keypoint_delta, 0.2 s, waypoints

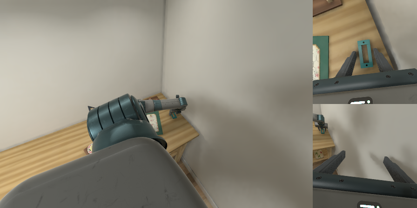R 491 208 -17, 31 57 76, 94 -31 -15, 128. L 159 827 673, -11 93 36, 96 1 27, 58. Base. Head 66 46. Camera 849, 0 72 69, 100 0 0

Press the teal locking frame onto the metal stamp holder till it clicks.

R500500500500500500500500500 L500505500501500500501501500 B500500500 E499500
